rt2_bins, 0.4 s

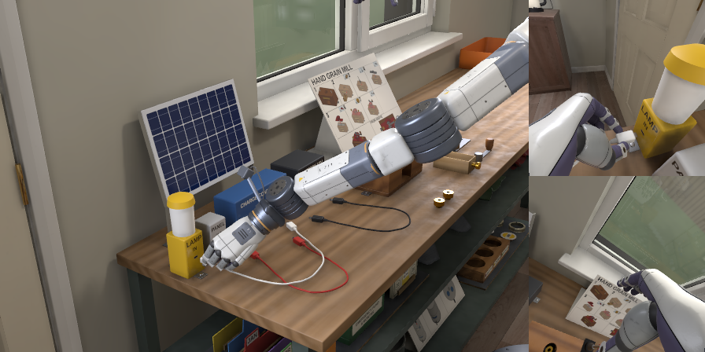R 593 61 511, 0 0 -100, 100 0 0, 96, tips 15 -12 123, 21 106 124, 4 106 125, -13 107 122, -28 104 102. L 535 761 53, 64 8 -76, 12 -99 0, 5, tips 15 -31 124, 16 -59 125, 7 -45 63, -10 -43 56, -22 -42 51. Base. Camera -375 1526 751, 64 -66 -39, -73 -68 -4

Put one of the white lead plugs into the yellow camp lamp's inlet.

0 128 128 128 128 128 128 0 128 128 128 128 128 128 128 128 128 128 128 128 128 128 128 131 129 128 128 128 128 255 128 130 128 128 126 129 128 128 128 128 128 128 128 128 128 128 128 128
